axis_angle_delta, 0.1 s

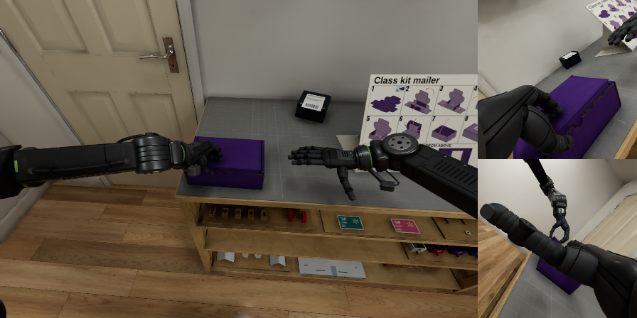R 517 -158 80, 3 47 -88, 6 88 47, 81, tips 102 1 26, 22 120 81, 3 129 86, -15 122 82, -32 104 71. L 516 118 97, 14 -31 -94, -93 29 -23, 37, tips 13 -15 105, 18 -64 105, 3 -64 105, -11 -63 102, -23 -66 92. Base. Head 6 46. Camera 134 8 530, 69 7 -72, 11 -99 0

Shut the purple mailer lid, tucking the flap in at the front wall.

right position: 0.0 0.0 0.0; rotation: 0.76 0.13 0.64 0.1; thumb: 0.0 -0.1 0.1; index: 0.0 0.0 0.0; middle: 0.0 0.0 0.0; ring: 0.0 0.0 0.0; little: 0.0 0.0 0.0
left position: -0.1 0.3 -1.0; rotation: 0.59 0.06 -0.81 9.3; thumb: 0.0 0.0 0.0; middle: 0.0 0.0 0.0; little: 0.0 0.0 0.0
base: 0.0 0.0 0.0
